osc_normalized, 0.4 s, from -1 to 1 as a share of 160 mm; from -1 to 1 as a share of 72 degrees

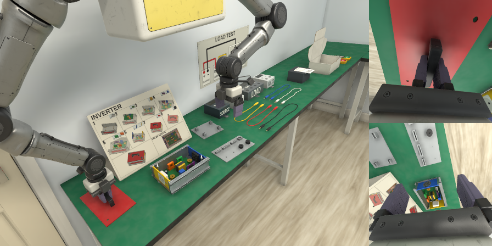R -26 -235 233, 0 0 -100, -98 18 0, 94. L 154 286 27, -1 0 -100, 7 -100 0, 16. Base. Camera -550 444 694, 66 -55 -52, -68 -72 -10

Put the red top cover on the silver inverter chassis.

[0.002, -0.001, 0.002, 0.000, 0.000, 0.000, -1.00, -0.001, -0.002, 0.223, 0.000, 0.000, 0.000, 1.00, 0.000, 0.000, 0.000]
